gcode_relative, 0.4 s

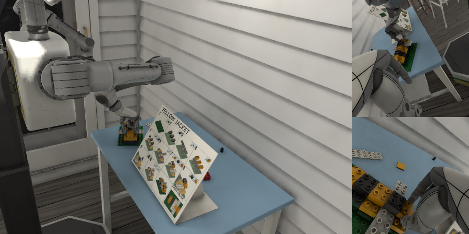R 419 98 816, 1 -1 -100, 91 -41 2, 14, tips 15 30 134, 16 70 135, 7 49 68, -11 47 60. L 361 467 903, 0 0 -100, -17 98 0, 29, tips 13 -19 134, 16 -82 136, 7 -47 80, -11 -43 71. Base. Camera -99 -1097 1572, 49 74 -46, 85 -52 6

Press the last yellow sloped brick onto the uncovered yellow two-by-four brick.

T1 G91 G1 X-0.2 Y0.1 Z-11.0 A0.0 B0.0 C0.0 S0.2
T2 G91 G1 X0.0 Y0.0 Z0.0 A0.0 B0.0 C0.0 S29.3
